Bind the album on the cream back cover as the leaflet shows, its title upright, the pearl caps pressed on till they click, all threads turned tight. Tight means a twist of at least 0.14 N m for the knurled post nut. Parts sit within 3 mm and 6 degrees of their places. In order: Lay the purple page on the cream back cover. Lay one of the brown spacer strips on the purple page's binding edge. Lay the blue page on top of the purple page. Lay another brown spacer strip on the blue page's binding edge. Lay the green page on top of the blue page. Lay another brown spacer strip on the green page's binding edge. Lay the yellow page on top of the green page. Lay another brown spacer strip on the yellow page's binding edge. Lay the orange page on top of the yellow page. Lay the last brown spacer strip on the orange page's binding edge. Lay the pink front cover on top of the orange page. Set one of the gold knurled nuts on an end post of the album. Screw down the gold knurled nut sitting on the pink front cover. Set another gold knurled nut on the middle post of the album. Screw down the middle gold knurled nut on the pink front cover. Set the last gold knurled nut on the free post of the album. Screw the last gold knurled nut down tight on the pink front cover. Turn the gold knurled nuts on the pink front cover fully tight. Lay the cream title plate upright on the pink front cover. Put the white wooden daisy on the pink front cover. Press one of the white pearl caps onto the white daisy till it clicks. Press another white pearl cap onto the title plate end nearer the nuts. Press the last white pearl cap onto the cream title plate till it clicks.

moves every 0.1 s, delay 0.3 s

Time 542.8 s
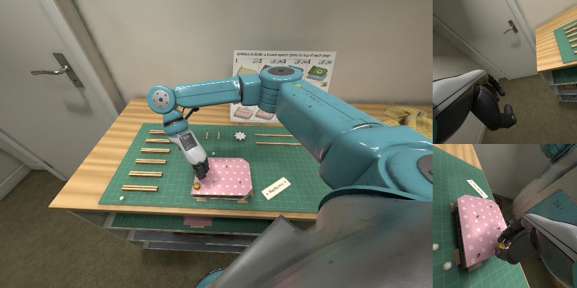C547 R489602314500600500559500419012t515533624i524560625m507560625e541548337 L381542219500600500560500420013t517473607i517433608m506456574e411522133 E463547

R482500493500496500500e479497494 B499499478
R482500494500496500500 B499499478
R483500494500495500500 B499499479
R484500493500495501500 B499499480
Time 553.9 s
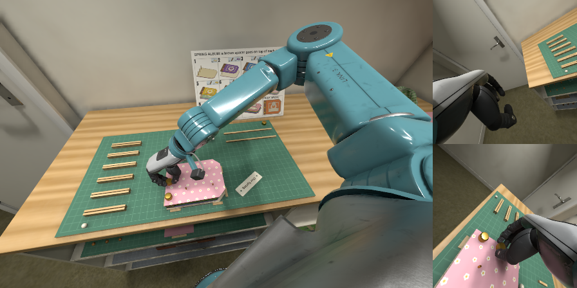C548 R469604306500600500400500506011t515532624i524558625m506558625e554531337 L381542218500600500560500420013t517473607i517433608m506456574e411522134 E463547

R500500500501555500500e444505488
R500500500501555499500e444501484
R500500500500555499500e448490480
R500500500500554499500e454485478
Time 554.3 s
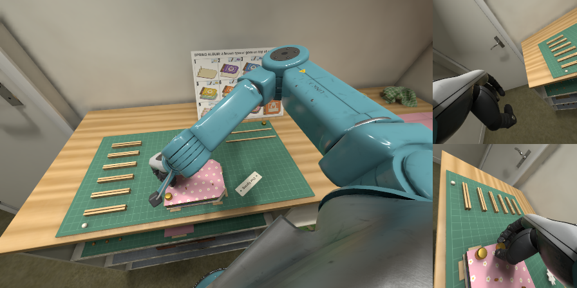C547 R469605307500600499431501573011t515532624i524558625m507558625e540539337 L381542219500600500560500420013t517473607i517433608m506456574e411522134 E463547

R500499500501539499500
R500499499501518499500
hold
hold
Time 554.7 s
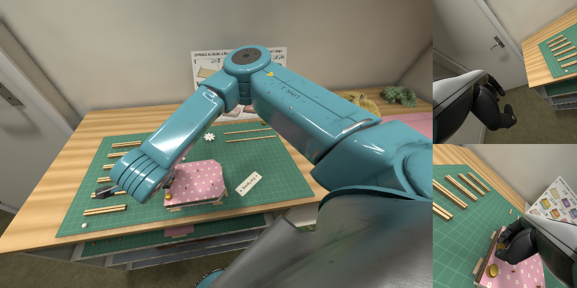C547 R469605307499600499504501600011t515532624i524558625m506558625e519536329 L381542219500600500560500420013t517473607i517433608m506456574e411522134 E463547

hold
hold
R500499500500497500500t501509497i499495498m500495498
R500498500500491500500t500502500i500499500m500499500
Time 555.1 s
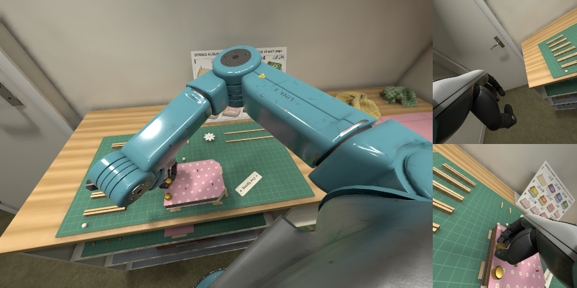C547 R469605307500600500520500598011t515532624i524558625m506558625e515537328 L381542219500600500560500420013t517473607i517433608m506456574e411522134 E463547

R500498500500473500500t500499500i500501500m500501500e515488507
R500498500500455500500t500499500i500501500m500501500
R500499500500446500500t500499500i500502500m500502500e540483516
R501499500500445500500t500498500i500502500m500502500
